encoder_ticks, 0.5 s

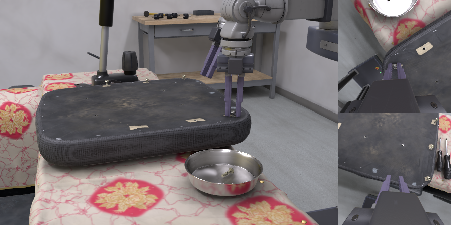R joints -12 21 25 0 -62 0, 596 -54 112, 46 10 -88, 21 -98 0, 22. L joints 6 95 95 0 -90 59, 638 228 84, 0 0 -100, 90 -43 0, 12. Torso joints 693. Camera 1019 1029 378, -25 -91 -32, -96 27 -1
1912,21,25,2049,1344,2046,22,2113,95,95,2050,1026,2717,12,693

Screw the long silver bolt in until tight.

1913,21,25,2049,1344,2046,22,2111,94,94,2047,1027,1984,9,693
